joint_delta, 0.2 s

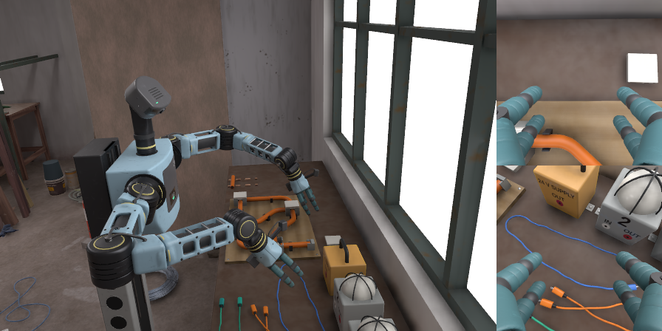R joints 68 94 -70 128 -93 53 -85, 460 -302 171, 49 29 -82, 50 -87 0, 80, tips 19 -48 131, 19 48 131, -19 48 131, -19 -48 131. L joints 87 45 -95 90 -112 66 -40, 611 215 106, 42 0 -91, -2 -100 -1, 80, tips 19 49 131, 19 -48 131, -19 -49 131, -19 49 131. Torso joints 692. Base. Camera 391 -1237 832, -1 94 -35, 100 -1 -6

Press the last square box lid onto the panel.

R500500500500501499499501t500500500i500500500m500500500r500500500 L490393498427449471552501t500501500i500499500m500501500 B500500500
